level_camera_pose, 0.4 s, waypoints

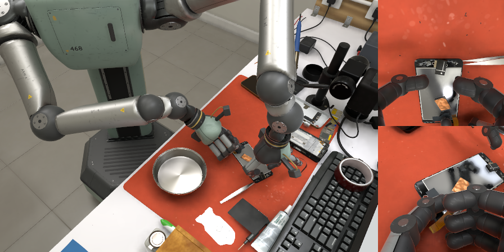R 146 721 523, 79 59 -17, -5 -21 -98, 0, tips 0 1 144, 23 11 108, 0 12 108, -23 11 108. L 210 708 428, 0 100 1, -92 0 -39, 26, tips 0 22 129, 23 -103 129, 0 -21 130, -23 -103 129. Camera 738, 0 77 64, 100 0 0
R536680381579559483495479402000t500500500i500500500m500500500r500500500 L552677357500600501408500461026t500500500i500500500m500500500r500500500

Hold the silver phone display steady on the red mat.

R536681381579559483495479402000t500497502i500500501r500500501 L553684357499600500409499459025i500500501m500501500r500500501
